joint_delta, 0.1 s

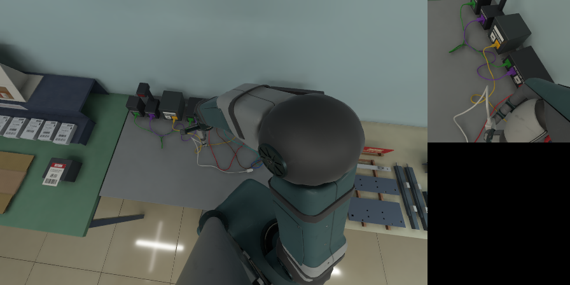R joints -79 30 115 28 18, 120 439 234, -27 -42 -87, 40 77 -49, 5, tips 15 33 124, 16 59 126, 7 45 63. Torso joints 778. Base. Head 48 69. Camera -22 215 903, 24 27 -93, 74 -67 0

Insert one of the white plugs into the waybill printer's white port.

R471520471442400495t501512497i502487496m500500500 B500500500
